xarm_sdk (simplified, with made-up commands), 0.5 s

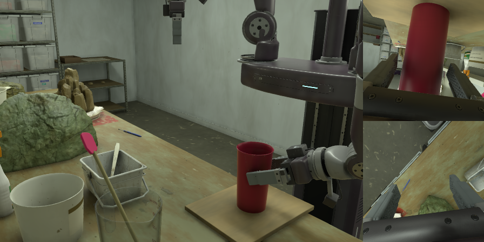R 242 -394 396, 0 0 -100, 57 82 1, 94. L 332 85 114, 24 -89 -39, 97 25 2, 94. Camera 910 543 455, -57 -77 -29, -81 59 0
right.set_servo_cartesian([241.7, -393.5, 396.5, 179.7, 0.0, 145.0])
right.set_gripper_position(850)
left.set_servo_cartesian([332.0, 84.9, 114.4, 177.1, 67.1, 102.0])
left.set_gripper_position(850)

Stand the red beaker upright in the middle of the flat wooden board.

right.set_servo_cartesian([240.9, -392.6, 396.9, 179.6, 0.1, 145.0])
left.set_servo_cartesian([311.1, 157.4, 178.3, 178.1, 66.8, 103.0])
